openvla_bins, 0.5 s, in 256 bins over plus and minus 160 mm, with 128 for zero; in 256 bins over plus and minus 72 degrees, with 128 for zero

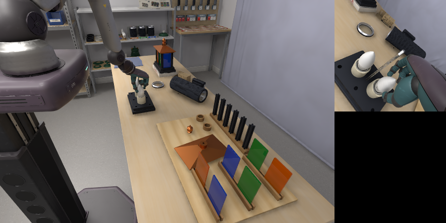R -144 -123 992, 1 81 59, 76 -38 52, 22, tips 11 22 125, 18 73 125, 7 45 70, -10 42 61, -22 41 56. Base. Camera 578, 1 -83 -56

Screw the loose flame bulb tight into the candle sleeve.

128 128 128 128 128 128 0 125 141 128 132 116 127 128 128 128 128 128 128 128 128 128 128 128 128
